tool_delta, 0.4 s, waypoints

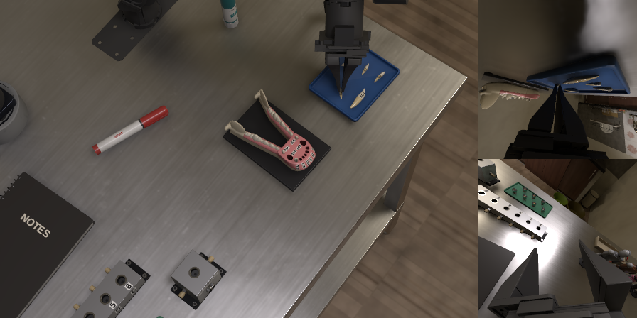R -471 1036 169, 72 51 -47, -12 -58 -81, 75. L 77 1148 614, -5 69 -72, 100 -1 -7, 4. Camera 1166, -7 92 39, 100 8 0

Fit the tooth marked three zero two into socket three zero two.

R500500500 L500498500500500499499
